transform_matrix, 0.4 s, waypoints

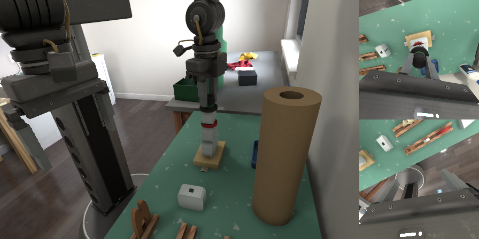R 416 -259 251, 0 0 -100, 0 -100 0, 110. L 478 75 199, -1 0 -100, 22 98 0, 30. Base. Camera 727 -376 422, -55 69 -48, 81 57 -10
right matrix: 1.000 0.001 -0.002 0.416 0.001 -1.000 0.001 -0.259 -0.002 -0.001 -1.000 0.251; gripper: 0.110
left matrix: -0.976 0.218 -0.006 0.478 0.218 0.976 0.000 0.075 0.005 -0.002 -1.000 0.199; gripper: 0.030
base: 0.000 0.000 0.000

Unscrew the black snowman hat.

right matrix: 1.000 0.001 -0.001 0.416 0.001 -1.000 0.000 -0.258 -0.001 0.000 -1.000 0.252
left matrix: -0.759 -0.651 0.004 0.478 -0.651 0.759 0.006 0.075 -0.007 0.002 -1.000 0.200; gripper: 0.000
